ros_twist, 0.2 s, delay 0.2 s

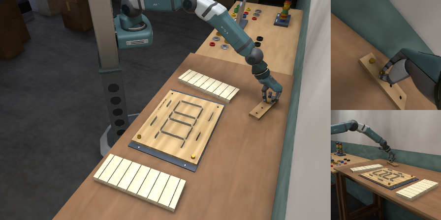R 604 -524 33, 0 0 -100, 71 -71 0, 3, tips 15 34 124, 16 59 125, 6 44 69. Base. Camera -76 -1279 769, 17 73 -66, 97 -23 0

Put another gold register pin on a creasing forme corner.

twist: {linear: {x: -0.036, y: 0.005, z: 0.099}, angular: {x: 0.00, y: 0.00, z: -0.02}}
gripper: {position: 0.000}
thumb: {thumb_x: 0.000, thumb_y: 0.000, thumb_z: 0.000}
index: {index_x: 0.000, index_y: 0.000, index_z: 0.000}
middle: {middle_x: 0.000, middle_y: 0.000, middle_z: 0.000}
cmd_vel: {linear: {x: 0.000, y: 0.000}, angular: {z: 0.00}}
